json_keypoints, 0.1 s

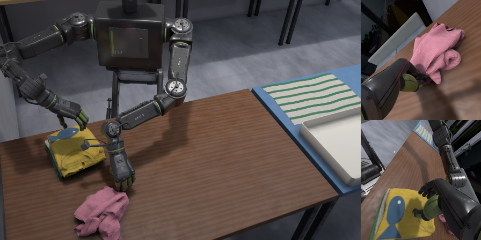R 455 -183 147, 0 2 -100, -17 99 2, 45, tips 15 17 125, 21 77 126, 4 77 125, -13 78 121, -27 79 109. L 644 8 15, 5 2 -100, -91 -41 -6, 0, tips 14 -44 124, 22 -50 126, 3 -47 125, -12 -47 122, -27 -49 109. Base. Camera 1481 164 1138, -74 4 -68, 0 100 6
{"right": {"points": [454.6, -184.9, 267.2, 460.8, -215.1, 146.7, 449.6, -150.8, 147.7], "thumb": [15.0, 16.8, 124.6], "index": [21.0, 77.1, 125.6], "middle": [3.7, 77.1, 125.5], "ring": [-12.6, 77.8, 121.4], "little": [-27.2, 79.3, 109.3]}, "left": {"points": [638.1, 5.0, 135.3, 635.2, 3.5, 14.9, 653.4, 11.7, 16.0], "thumb": [14.2, -44.3, 123.8], "index": [22.2, -50.2, 125.7], "middle": [3.5, -46.8, 125.2], "ring": [-12.2, -47.2, 121.5], "little": [-27.3, -49.2, 109.3]}, "base": [0.0, 0.0, 0.000]}

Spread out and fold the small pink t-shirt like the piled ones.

{"right": {"points": [454.7, -184.8, 267.1, 460.8, -214.8, 146.6, 449.7, -151.1, 147.6], "thumb": [14.9, 16.5, 124.6], "index": [21.1, 77.5, 125.6], "middle": [3.7, 77.0, 125.5], "ring": [-12.6, 78.5, 121.3], "little": [-27.4, 79.9, 109.4]}, "left": {"points": [628.1, 8.6, 133.1, 621.7, 6.0, 12.9, 640.0, 14.2, 13.4], "thumb": [16.0, -54.7, 120.6], "index": [20.6, -42.0, 123.1], "middle": [4.0, -43.7, 123.7], "ring": [-12.2, -47.8, 121.5], "little": [-27.1, -49.5, 109.3]}, "base": [-0.1, -0.1, 0.000]}
